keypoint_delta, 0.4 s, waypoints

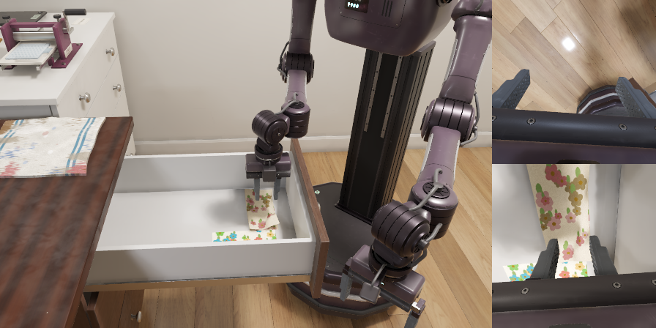R 59 712 855, 0 100 0, 100 0 6, 38. L 237 655 458, 0 100 0, -75 0 66, 110. Camera 1331, 0 58 81, 100 -1 0

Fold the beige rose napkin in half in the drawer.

R492470496460500499540500503 L500500500500500500500500500
